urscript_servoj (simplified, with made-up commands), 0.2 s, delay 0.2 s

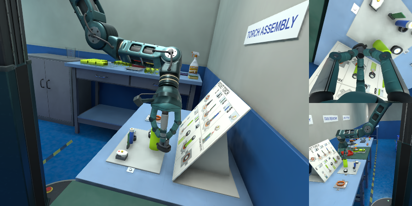R joints 37 25 62 -40 -79 -95, 404 -334 100, 3 -2 -100, 44 90 -1, 15, tips 0 -16 153, 14 8 152, -13 8 152. Torso joints 838. Base. Camera 197 -768 361, 34 89 -31, 94 -32 11
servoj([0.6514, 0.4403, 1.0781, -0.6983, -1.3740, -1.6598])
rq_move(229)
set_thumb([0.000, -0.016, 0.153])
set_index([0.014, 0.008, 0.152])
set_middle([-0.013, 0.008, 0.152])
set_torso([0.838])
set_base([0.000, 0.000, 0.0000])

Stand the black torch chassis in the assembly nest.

servoj([0.5981, 0.5387, 0.9523, -0.6826, -1.5614, -1.3571])
rq_move(255)
set_thumb([0.000, -0.004, 0.147])
set_index([0.001, 0.000, 0.145])
set_middle([0.001, -0.001, 0.145])
set_base([0.000, 0.000, -0.0003])
